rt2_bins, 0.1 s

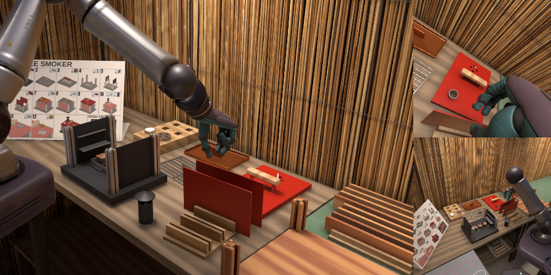R 477 -307 185, 3 -2 -100, 89 -45 3, 20, tips 15 29 124, 24 64 126, 6 64 126, -10 40 66, -22 39 60. Base. Camera -473 -705 654, 84 37 -39, 41 -91 2

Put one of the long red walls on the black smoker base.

0 128 121 126 129 130 137 201 128 128 128 128 128 128 128 128 128 128 128 128 128 128 128 128 128 128
